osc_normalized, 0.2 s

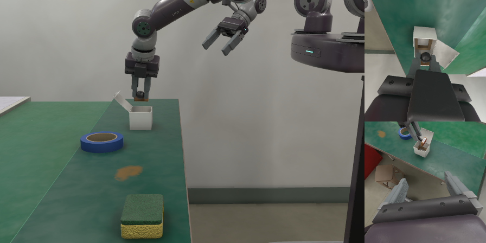R 378 -219 237, 66 35 -67, 57 -81 13, 94. L 626 -35 113, 10 -36 -93, 99 -5 13, 25. Camera 534 1132 332, -3 -97 -26, -100 3 0

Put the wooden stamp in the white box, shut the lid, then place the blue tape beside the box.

[0.000, 0.000, 0.000, 0.000, 0.000, 0.000, -1.00, 0.012, -0.032, -0.104, 0.037, -0.010, -0.001, 0.68]
